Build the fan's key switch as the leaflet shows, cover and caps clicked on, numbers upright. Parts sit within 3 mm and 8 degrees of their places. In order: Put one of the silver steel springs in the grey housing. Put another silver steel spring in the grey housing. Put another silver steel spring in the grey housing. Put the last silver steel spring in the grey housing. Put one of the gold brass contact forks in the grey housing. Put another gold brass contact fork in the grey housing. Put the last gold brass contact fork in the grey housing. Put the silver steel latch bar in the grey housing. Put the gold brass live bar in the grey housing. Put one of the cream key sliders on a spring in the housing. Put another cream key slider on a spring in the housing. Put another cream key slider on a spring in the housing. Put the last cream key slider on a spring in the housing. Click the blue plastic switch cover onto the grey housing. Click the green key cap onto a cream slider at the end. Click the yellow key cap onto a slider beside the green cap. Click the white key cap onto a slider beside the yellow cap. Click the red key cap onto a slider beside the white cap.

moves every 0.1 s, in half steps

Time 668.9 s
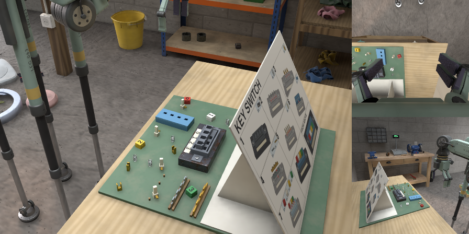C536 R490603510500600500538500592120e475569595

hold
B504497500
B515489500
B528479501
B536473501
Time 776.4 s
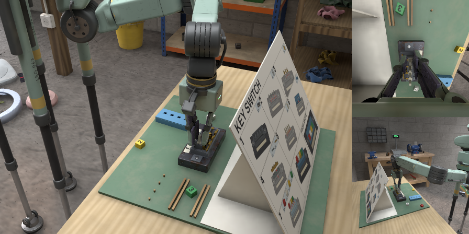C536 R507638424500600499408500539015e508584514

R500472500500500500540
R499462502500502500540
R497466510500510500540
R491480522500526500537
R483496541500550500500
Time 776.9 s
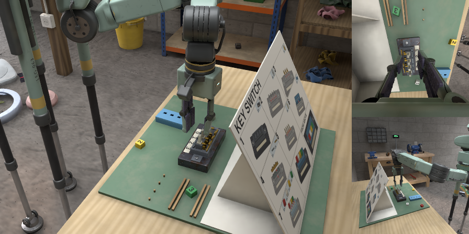C536 R506631427500600499413500550040e507581516

R477500560502574501500e511520554
R473500575502592501500
R471500581500600500500
R468502582500600500500
R468504582502598501500e493500577
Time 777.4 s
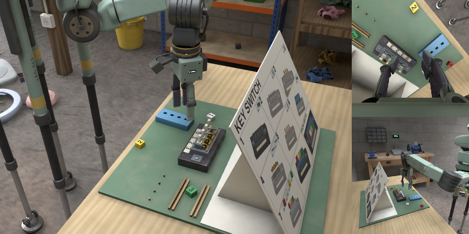C536 R499631446500600499478501597056e509586533

R469514580502598501500e491506577
R470532577502594501500e493526569
R474552563501580502500
R482566545502556501500
R490560524502532501500
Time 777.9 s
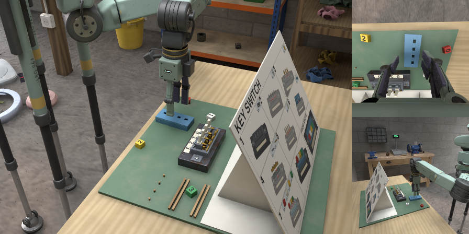C536 R493642462500600500543500590056e508594550

R496540511
R501518504
R500508500
hold
hold
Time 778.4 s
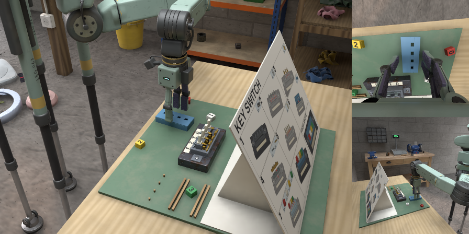C536 R492646463500600500546500589056e508597551

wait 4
R500506500
R500514500
R500520500
R500520500
R500514500
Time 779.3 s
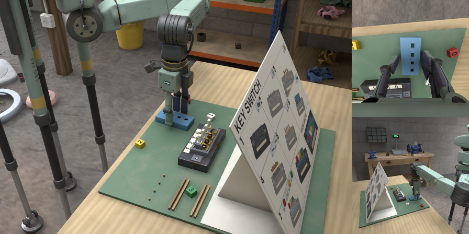C536 R492650463500600500546500589056e508599551

R500508500
R500504500
hold
hold
R500500500500500500474
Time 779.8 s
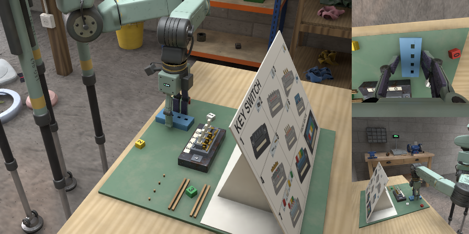C536 R492651463500600500546500589056e508599551

hold
hold
hold
hold
hold
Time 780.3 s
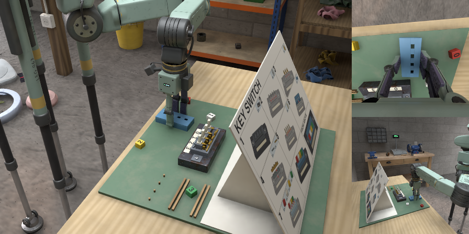C536 R492651463500600500546500589044e508599551

hold
hold
hold
hold
R500492500
R500480500
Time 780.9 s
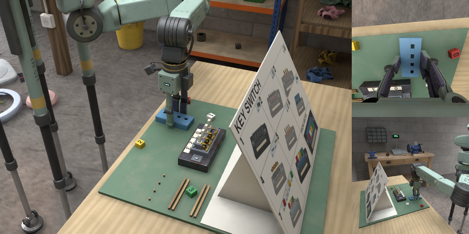C536 R492650463500600500546500589044e508599551

R503452497500494500500
R507428490500484500500
R516414474500460500500
R526420458500436500500
R535446446500416500500
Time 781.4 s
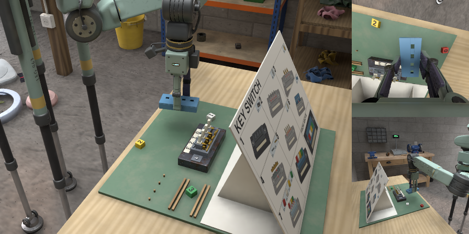C536 R496634458500600500520500598044e507588546

R540472439500406500500
R543490436500400500500
R543496434498398499500
R542500438499402498500
R540502439499402498500
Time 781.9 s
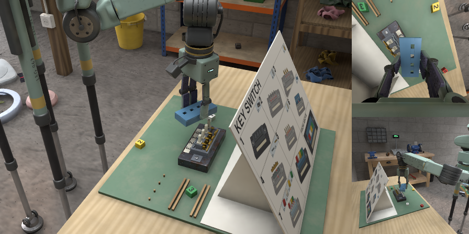C536 R507630440499600500432499573044e507579531

R535502446499416498500
R527504458499434498500
R518512474499458498500
R508520488500480500500
R503524497500494500500
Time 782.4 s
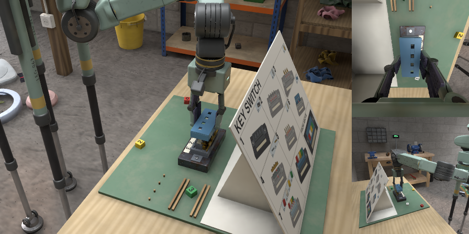C536 R512632432500600500408500539044e506577522

R500522500
R499514502
hold
hold
R500500500
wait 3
R500502500
R500508500
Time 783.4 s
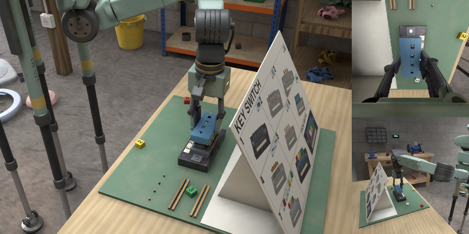C536 R512635432500600500408500539044e507578523

R500512500
R500512500
R500510500
R500512500
R500512500
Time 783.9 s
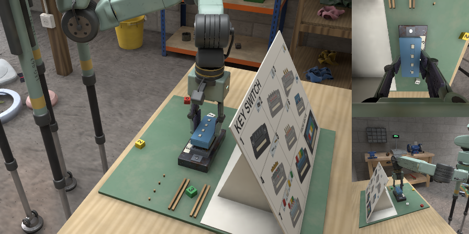C536 R512638432500600500408500539044e507579523

R500512500
R500510500
R500510500
hold
hold
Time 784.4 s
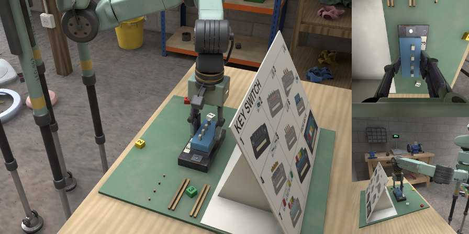C536 R512641432500600500408500539044e508581523

hold
R500506500
R500514500
R500520500
R500526500500500500500
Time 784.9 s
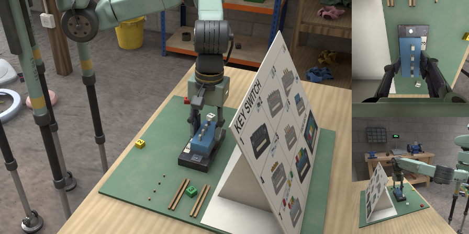C536 R512641432500600500408500539044e508581523

R500528500
hold
hold
R500512500
R500500500
R500498500
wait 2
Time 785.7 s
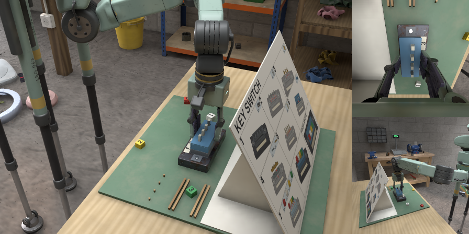C536 R512641432500600500408500539044e508581523

hold
hold
R500498500500500500511
hold
hold
hold
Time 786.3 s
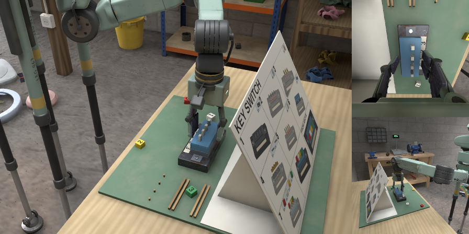C536 R512641432500600500408500539055e508581523

hold
hold
R500494500
R500484500
R501476498500498500500
R500476494500494500500
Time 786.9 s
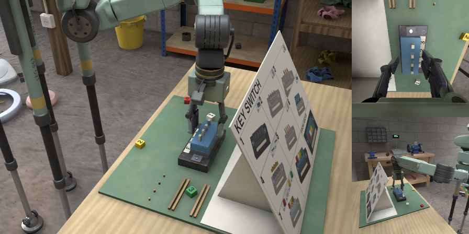C536 R512637432500600500407500538055e507580523

R494484477500480500472
R486492450500458500500
R478498422500434500500
R473500398500412500500
R471506389500402500500
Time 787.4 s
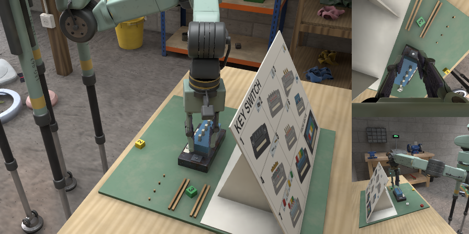C536 R508636418500600500400500495035e504577508

R470516388501402498500
R474532402499414498500
R480550429498438499500
R490554457498462499500
R497540482498482499500
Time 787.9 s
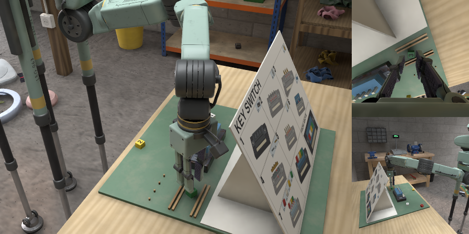C536 R502644396500600501423500436027e498580486

R499522496
hold
R500504500
hold
R500500500
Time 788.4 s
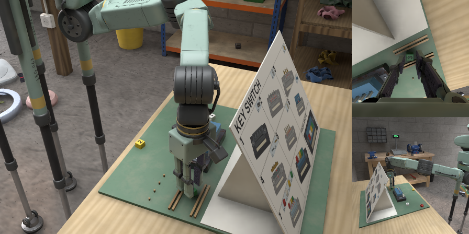C536 R502647396500600500425500434027e498582486

hold
hold
hold
R500510500
R499518502
R501520502
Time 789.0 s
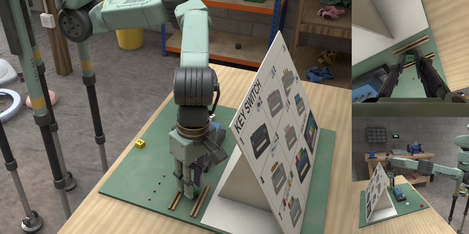C536 R502649396500600500425500434027e498582486

R502514501
R500508500
hold
hold
R500500500500500500473
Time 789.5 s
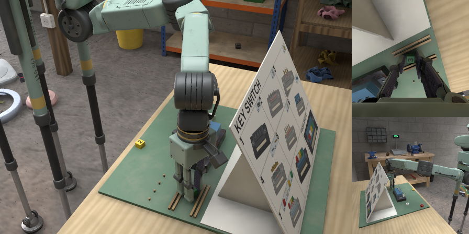C536 R502651396500600500425500434027e498583486

hold
hold
hold
hold
hold
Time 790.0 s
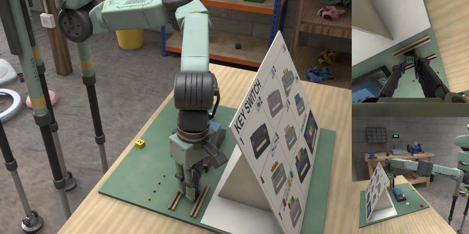C536 R502651396500600500425500434018e498583486

hold
hold
hold
hold
R500490500
R499476502500502500500
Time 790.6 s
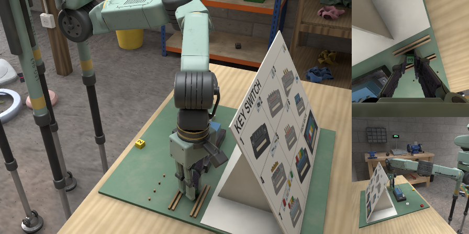C536 R502650396500600500425500434018e498583486

R501446509500510500500
R504420520500524500500
R509408547500550500500
R514420571502578501500
R519448589502598501500
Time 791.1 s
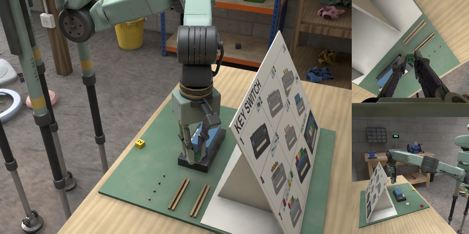C536 R504631407500600499405500470018e500575495

R519476596502604501500
R516496591502598501500
R513502573502580501500
R509508547502554501500
R504512522502526501500
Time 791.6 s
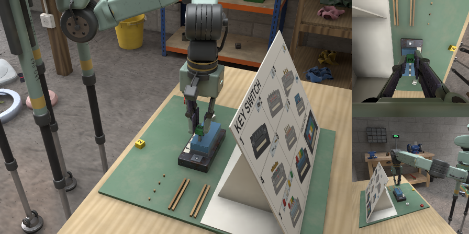C536 R508629424500600499406501535018e505576514

R502510507
R501504502500502500500
hold
hold
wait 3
R498502499
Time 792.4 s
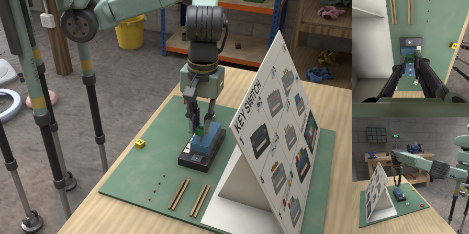C536 R508631425500600500408500539018e506577515

R498504499
R498506499
R500506500
R502506501
R502508501
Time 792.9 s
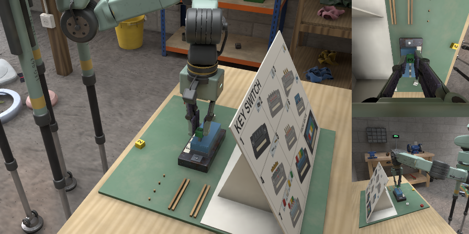C536 R508632425500600500408500539018e506577515

R500510500
R500510500
hold
hold
hold
R500506500
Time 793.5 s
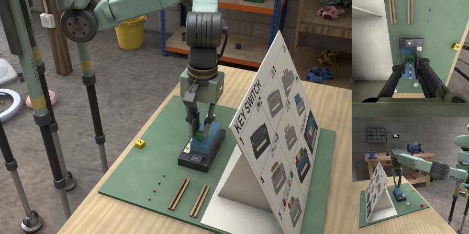C536 R508634425500600500408500539018e506578515

R500512500
R500514500
R500516500
R500518500
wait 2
R501508498
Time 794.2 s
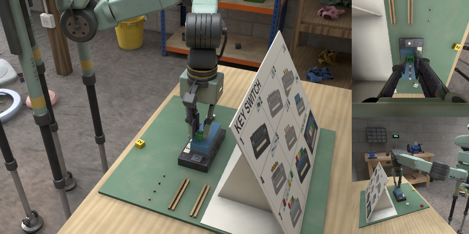C536 R508634425500600499408501538018e506578516

R501500498
R500498500
hold
hold
hold
hold
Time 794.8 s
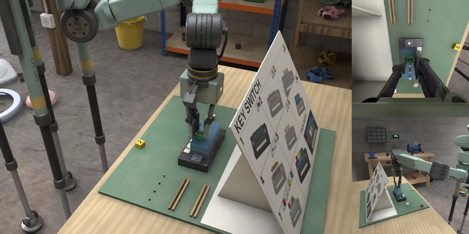C536 R508634425500600500408500538018e506578516

R501498498500500500510
R501498498500500500509
hold
hold
R499496502
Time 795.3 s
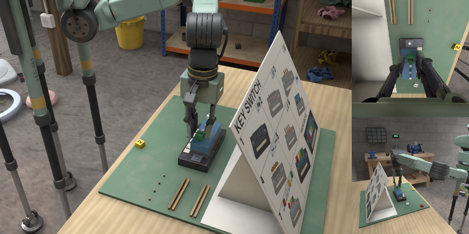C536 R508634425500600500408500538027e506578515

R499486502
R493478502500502500500
R484476504
R462482509500506500500
R432490517500512500500
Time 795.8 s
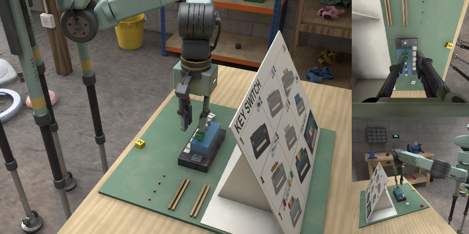C536 R502629426500600500409500541027e505576516

R403500523500516500500
R385510527500518500500
R382528529502520501500e511530499
R389552527501520502500e517548493
R412568521501514502500e514546488
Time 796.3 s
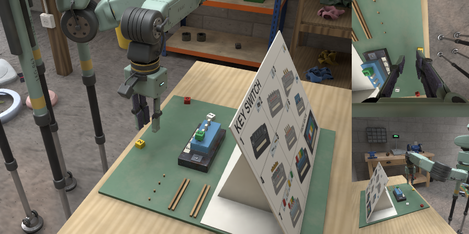C536 R477635433501600500416501554027e507579518

R439574515499510502500
R469558507
R486538504
R498518501
R500506500
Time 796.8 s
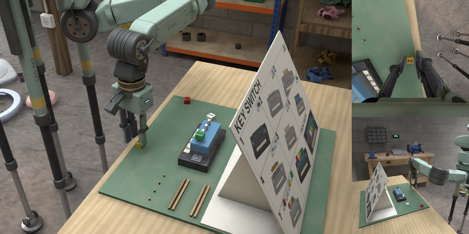C536 R468647435500600499419500558027e508584516

hold
hold
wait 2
R500510500
R501518498500498500500
R501520498
